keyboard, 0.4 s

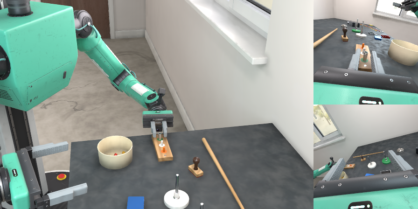R -173 463 581, 87 7 49, 47 21 -86, 110. L 11 690 1050, 7 -1 -100, -100 -1 -7, 26. Camera 725, 0 48 88, 100 0 0

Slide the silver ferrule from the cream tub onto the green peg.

L> a1 r3 w8 x1
